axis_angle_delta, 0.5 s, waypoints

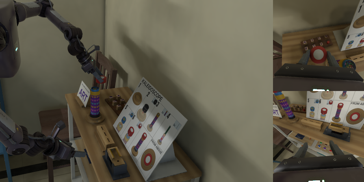R 349 -270 92, 65 50 -57, 60 -80 0, 76. L 511 199 195, 61 -9 -79, -15 -99 0, 56. Base. Camera 321 -1209 818, 24 87 -44, 97 -24 6

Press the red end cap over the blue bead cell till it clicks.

right position: 0.0 -0.1 0.0; rotation: 0.96 0.27 -0.11 0.1
left position: -4.1 -9.5 3.2; rotation: 0.01 0.03 -1.00 8.9; gripper: 4.6
base: 0.0 0.0 0.0
